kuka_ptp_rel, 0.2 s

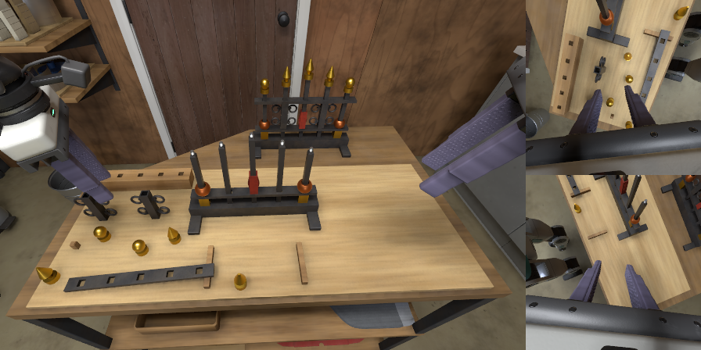R joints 127 75 -99 122 -64 87 -9, 374 -254 292, 17 29 -94, 86 -51 0, 47. L joints 107 60 -98 107 -81 86 -19, 460 273 201, 11 -8 -99, -91 -41 -6, 45. Torso joints 360. Base. Head -3 46. Camera 150 -4 530, 70 -4 -72, -5 -100 0

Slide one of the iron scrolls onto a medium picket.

R: PTP_REL {A1 0.03, A2 0.06, A3 0.02, A4 0.05, A5 0.01, A6 0.02, A7 0.00}
L: PTP_REL {A1 -2.78, A2 -0.22, A3 -0.71, A4 -7.84, A5 -1.14, A6 0.77, A7 -15.92}
